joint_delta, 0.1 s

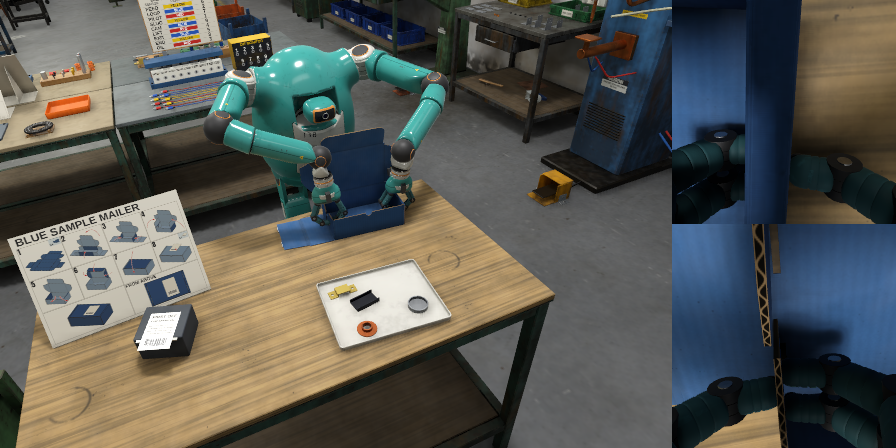R joints 90 48 -94 101 81 -64 -7, 465 -117 854, 13 3 -99, 17 99 5, 0, tips 0 -10 128, 12 5 129, -12 6 130. L joints 85 43 -89 85 94 -69 -41, 474 118 829, -7 -6 -100, 15 99 -7, 4, tips 0 10 127, 12 -11 129, -12 -11 129. Torso joints 486. Base. Camera 1584 -543 1739, -75 30 -59, 41 91 -7

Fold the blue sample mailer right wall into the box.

R500503499503498500504500t500516489i500486492m500485490 L497496498494495505498496t500485491i500514494m500513494 T498 B500500500
